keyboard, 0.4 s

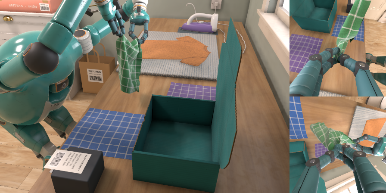R -97 301 959, 30 87 39, -1 -40 92, 0, tips 0 -5 145, 12 1 147, -12 2 146. L -29 385 1088, -3 71 -71, -100 2 6, 0, tips 0 3 144, 12 -2 147, -12 0 145. Base. Camera 1382, 0 53 85, 100 0 0

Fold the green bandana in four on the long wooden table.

R> a25 f15 w2 k2 e3 j7 L> a31 r16 w30 i9 e4 l1
